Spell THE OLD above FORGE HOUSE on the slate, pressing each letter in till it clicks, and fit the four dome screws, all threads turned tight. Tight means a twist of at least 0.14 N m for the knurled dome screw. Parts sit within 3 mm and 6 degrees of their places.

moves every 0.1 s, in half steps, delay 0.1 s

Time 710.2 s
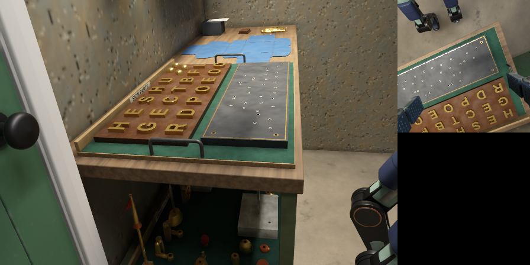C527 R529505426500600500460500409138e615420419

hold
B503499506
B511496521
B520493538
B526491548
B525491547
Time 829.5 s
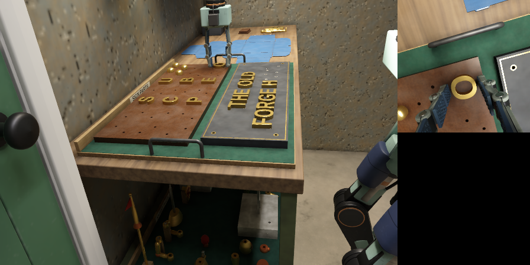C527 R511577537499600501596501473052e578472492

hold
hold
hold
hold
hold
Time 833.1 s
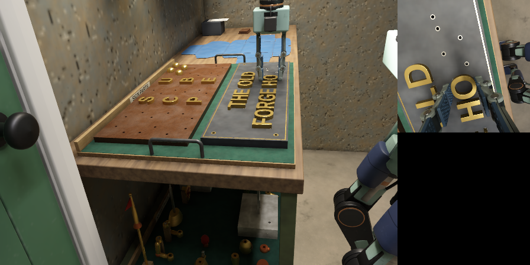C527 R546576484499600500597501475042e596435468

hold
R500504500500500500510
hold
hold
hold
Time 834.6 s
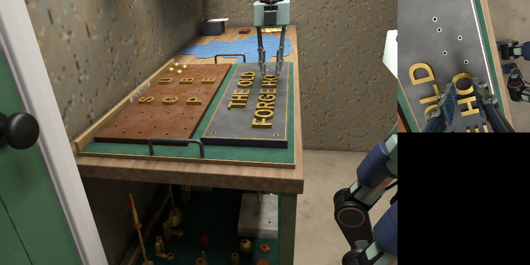C527 R546572484499600501597501474030e599433465

R500526500e488514517
R500526500e485512514
R500526500e487512512
R500522500e493510508
R500518500e496508505
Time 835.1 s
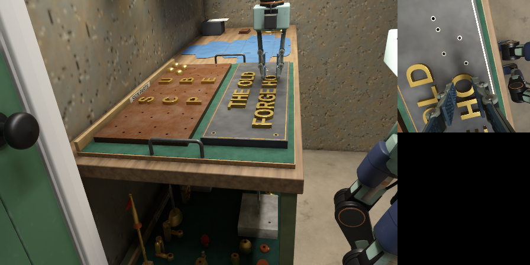C527 R546574484499600501597501474030e598435468

Re494508506
hold
hold
R496502501
R489488502498500499505
R467478509
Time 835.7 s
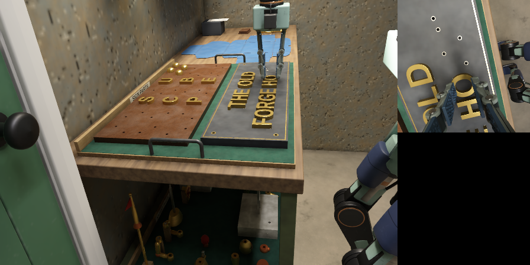C527 R546574484499600501597501474030e598435467

R446474515500500500510
R422486521
R408496525500500500504
R403502527
R403502527501500503504
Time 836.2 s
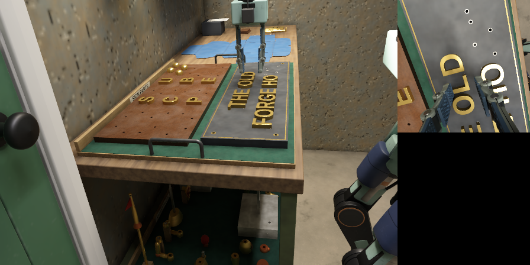C527 R530570489500600500597500474044e591440471

R404500525
R404500525501500503504
R406502526
R406502526
R404502525502500501503
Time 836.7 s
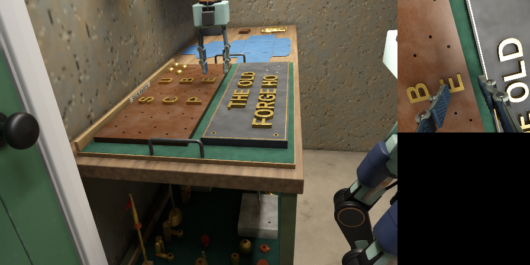C527 R503570496500600500597500474053e575453477

R401502526
R401502526
R403500527
R417500525
R431502520
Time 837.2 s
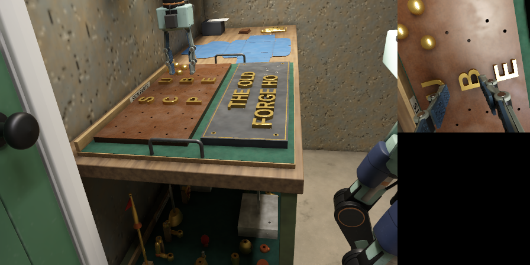C527 R477570502500600500597500474056e557474476

R450506514
R469508510
R485506507
hold
hold
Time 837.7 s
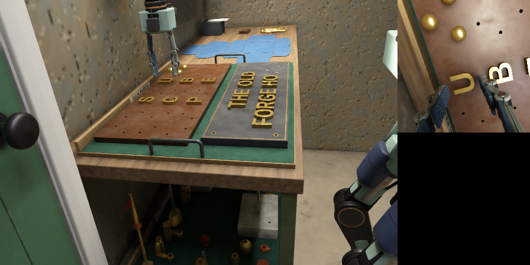C527 R466572506500600500597500474056e546492470

hold
R499514502
R497526501
R497528501
R500518500
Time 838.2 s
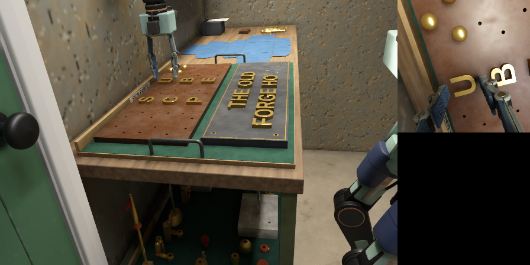C527 R466574506499600500597501474056e546493471

hold
R500502500
hold
R500500500500500500496
hold
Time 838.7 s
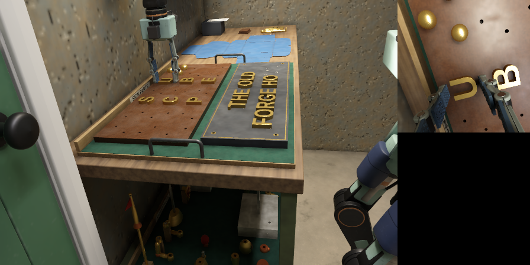C527 R466577506499600500597501474056e546494471

hold
hold
R500500500500500500477
hold
hold
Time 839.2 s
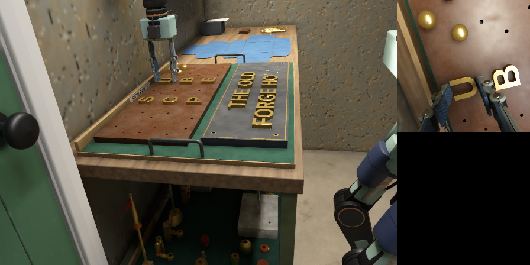C527 R466577506499600500597501474042e546494471

hold
hold
hold
R500498500
R500490500
R502480501
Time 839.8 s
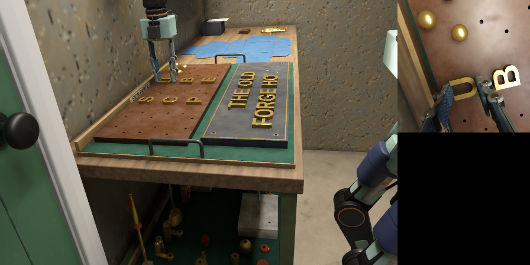C527 R466577506499600500597501474041e546494471

R513466498
R529458496
R555468494
R580486490e573404534
R598496488
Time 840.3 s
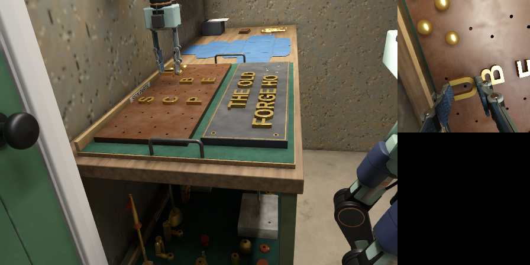C527 R472569505499600501597501474041e552480474

R603498484
R608500483
R610500484
R607500485
R607500485
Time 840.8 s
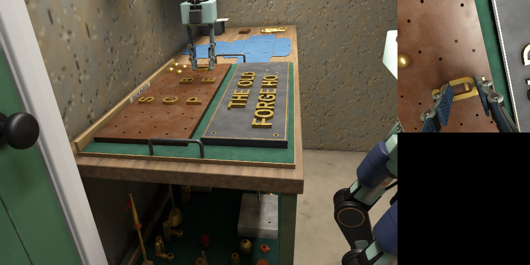C527 R500568502498600501597502474041e574456478

R610502484
R609500486
R608500488
R607500487
R594500487
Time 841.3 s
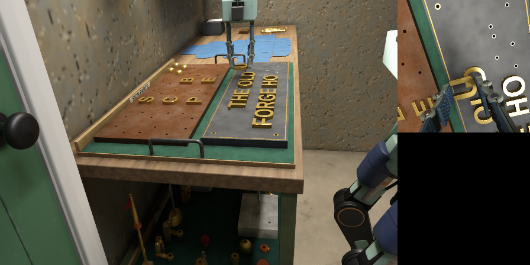C527 R526569499499600501597502474041e592441474

R578500490
R558504493
R538510495
R520510499
hold
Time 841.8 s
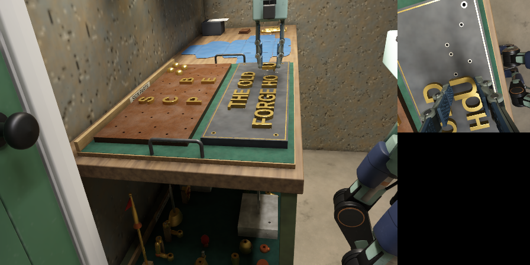C527 R549570496499600500597501474041e602435469

R502502501
R500500500
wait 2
R500508500
R500516500
R500520500
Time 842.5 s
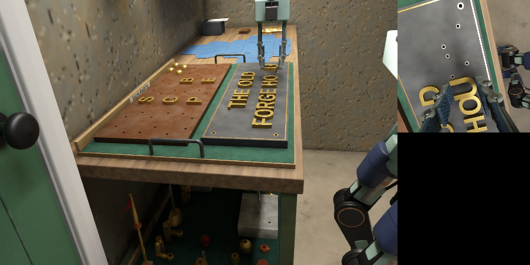C527 R550571496500600500597501474041e602436470

R500518500
R500516500
R500512500
R500506500
R500502500
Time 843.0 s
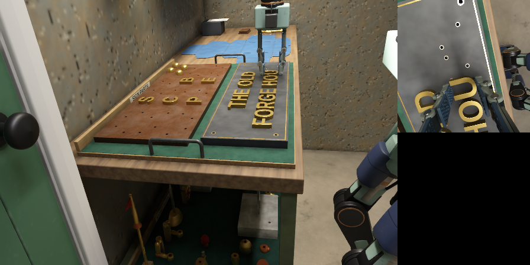C527 R549576496499600500597501474041e600438472

hold
hold
R500504500500500500511
hold
hold
hold
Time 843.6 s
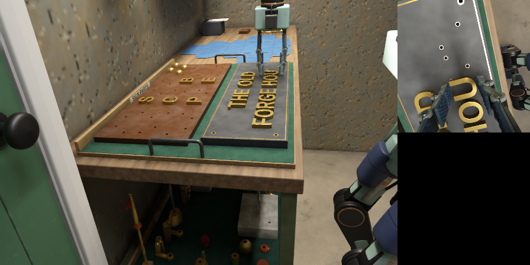C527 R549576496499600500597501474052e600438473

R501490498
R501474498
R501470498500500500478
R500484500
hold
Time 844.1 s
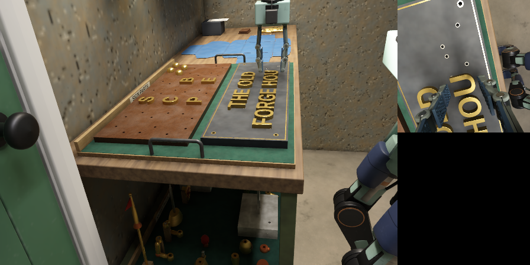C527 R550573496499600500597501474053e602436470

hold
hold
hold
R500506500
R500518500
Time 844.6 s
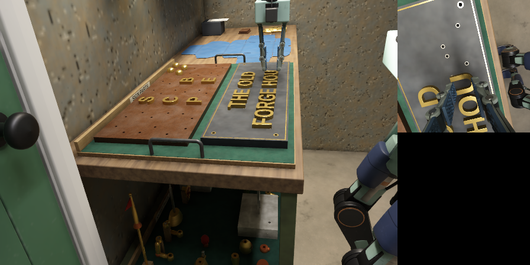C527 R550572496499600500597501474031e602436470

R500526500
R498528499e493514521
R498526499
R498520499
R500518500
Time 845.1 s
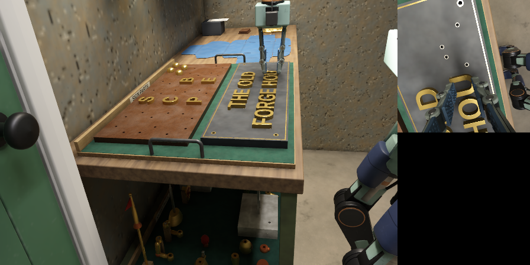C527 R550574496499600501597501474031e601437473

R500518500500500500497
R500518500500500500509
R498518499498500499490
hold
hold
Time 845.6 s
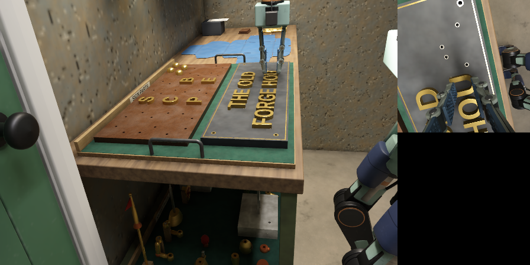C527 R550574496500600500597501474028e601437473

R498518499499500502505
R497516501499500502508
hold
hold
hold
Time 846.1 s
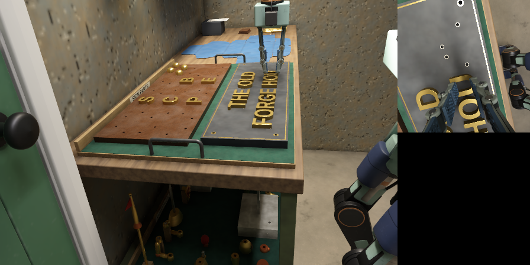C527 R549574496500600500597500474029e601437473

R499502502500500500500
hold
hold
R500502500
hold
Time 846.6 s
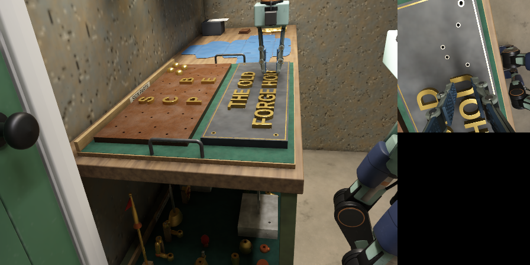C527 R549574496500600500597500474030e601437472

R498498499
R491486497
R476476491500500500504
R453480483
R429492479500500500507
R412500473
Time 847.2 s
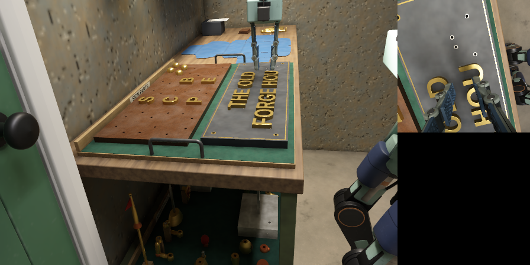C527 R544570494500600500597500474034e600437471

R407500469500500500503
R401500467
R403502469500500500504
R403502469
R401502467499500502504
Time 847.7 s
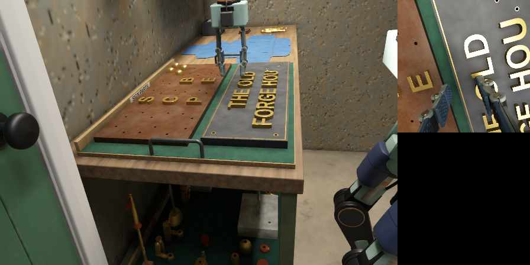C527 R516570485501600500597499474046e584443471

R401500467
R403500469501500503503
R405502470
R405502468
R403502468
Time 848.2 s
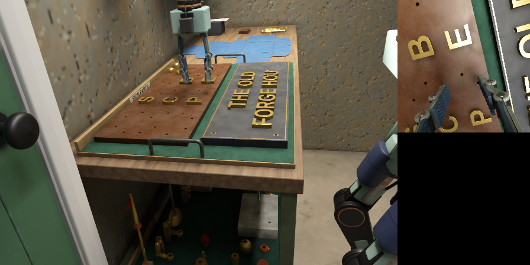C527 R489570476500600500597500474054e566454469

R401502469
R403502469
R408502471
R418502475
R435502481
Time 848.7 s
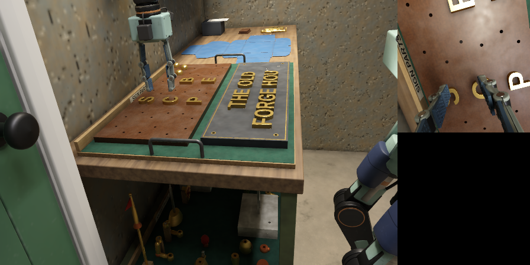C527 R466570469500600500597500474054e548471461

R456506486
R475508493
R488506498
hold
R499500502500498500500
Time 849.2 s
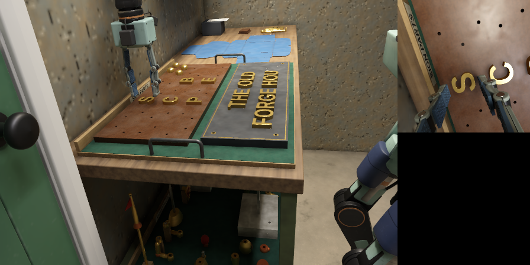C527 R455572465500600500597500474054e540483455

R500500500
R500500500500500500500
hold
R500504500
R501518498
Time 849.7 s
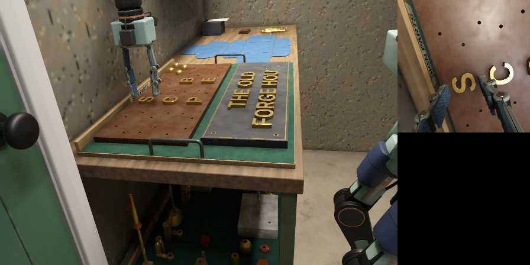C527 R455572465500600500597500475054e540483455

R501526498
R500522500
R500514500
hold
R500502500
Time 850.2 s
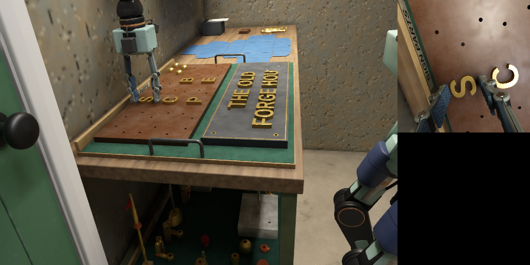C527 R455577465500600500597500475054e540485455

R500500500499500502497
R500500500
hold
R500500500500500500478
hold
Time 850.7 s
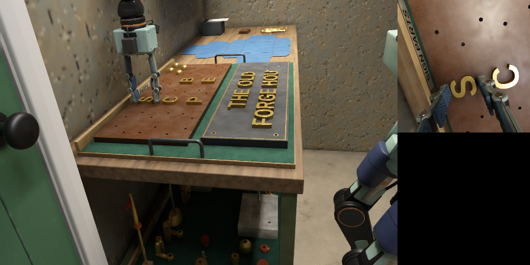C527 R455577465499600500597501475049e540484456

hold
hold
hold
R500492500
R500482500
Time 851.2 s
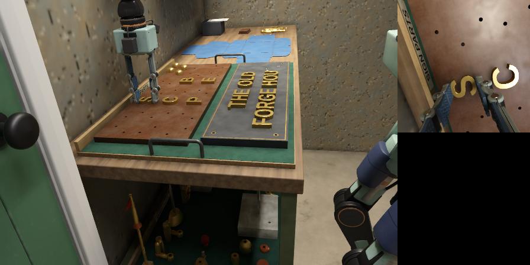C527 R455577465499600500597501475042e540484456

R509468503
R524458511
R549464522e541440534
R578482532e558430546
R593494537e566430547
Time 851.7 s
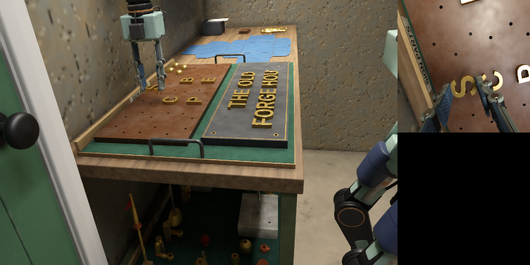C527 R461569467499600500597501475042e546475459

R597498539
R598500541
R600500542
R596500541
R598500539
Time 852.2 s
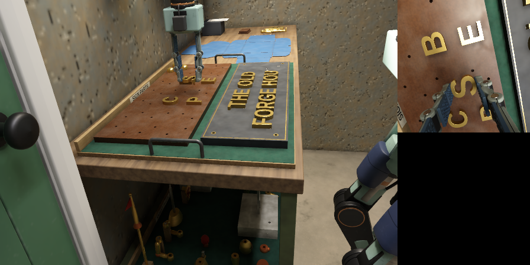C527 R489569480498600500597502475042e564457470

R598500539501502498500
R598498541
R596498541
R598500541
R598500541
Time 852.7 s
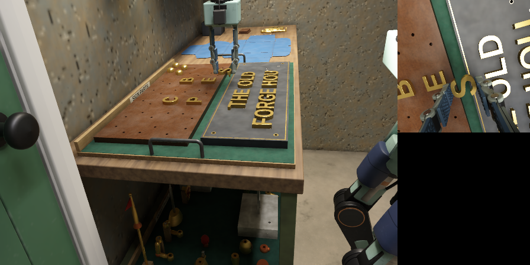C527 R516569491498600501596502474042e582446473

R596500541
R596500541
R596500541
R585500537
R572502530
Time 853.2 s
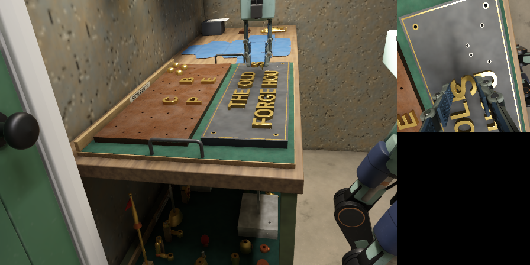C527 R540569501498600501596502474042e599439474

R550504520
R533508514
R516508508
hold
R500502500
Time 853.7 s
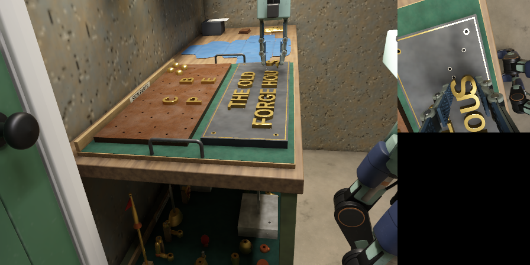C527 R553571506499600500596501474042e606438474

hold
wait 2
R498508499
R498516499
R498520499
R500518500
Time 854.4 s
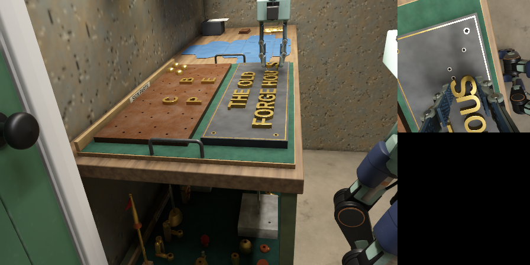C527 R552573506499600500596501474042e605439475

R500514500
R500516500
R500518500
hold
hold
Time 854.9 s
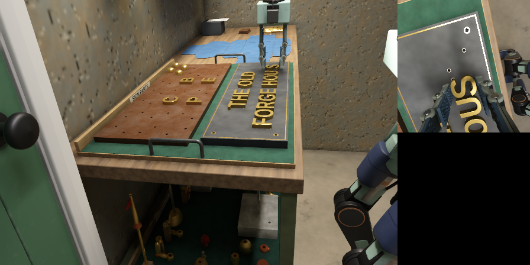C527 R552574506499600501596501474042e604439476

R500504500
R500492500
R500484500
R500482500
R500488500
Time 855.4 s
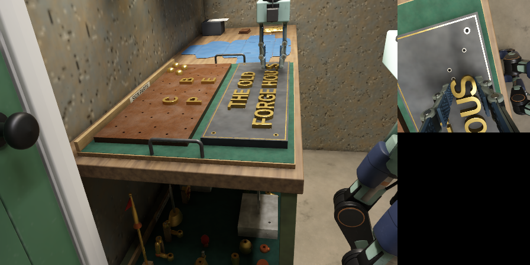C527 R552573506499600500596501474042e605439475

hold
hold
hold
R500506500
R499512502500502500500
R499516502
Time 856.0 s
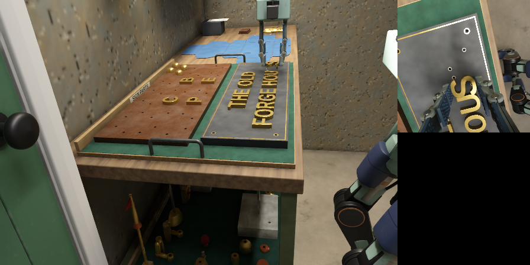C527 R552572506499600501596501474042e605438475

R500516500
R500512500
R500508500
hold
R501502498
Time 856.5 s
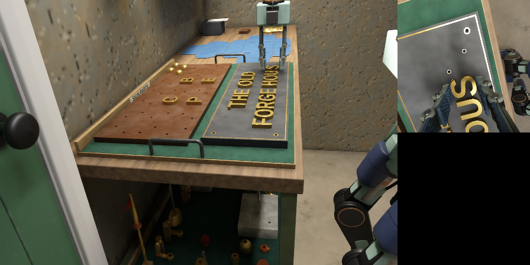C527 R552575507499600501596501473042e603440477

hold
hold
R501504498
R501506498500500500510
hold
